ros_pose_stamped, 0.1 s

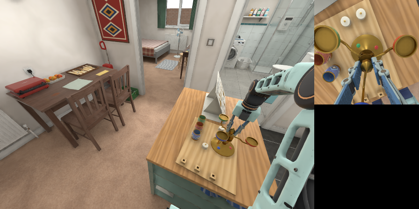R 558 -50 978, 0 1 -100, -24 -97 -1, 28. Base. Camera -1 171 1507, 70 33 -63, 42 -91 0
pose: {position: {x: 0.5583, y: -0.0495, z: 0.9784}, orientation: {x: -0.993, y: 0.122, z: 0.002, w: 0.004}}
gripper: {position: 0.0282}
base: {forward: 0.0000, left: 0.0000, turn_left: 0.000}

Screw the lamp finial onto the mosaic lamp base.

pose: {position: {x: 0.5560, y: -0.0515, z: 0.9804}, orientation: {x: -0.932, y: 0.362, z: 0.004, w: 0.002}}
gripper: {position: 0.0000}
base: {forward: -0.0002, left: -0.0001, turn_left: 0.000}
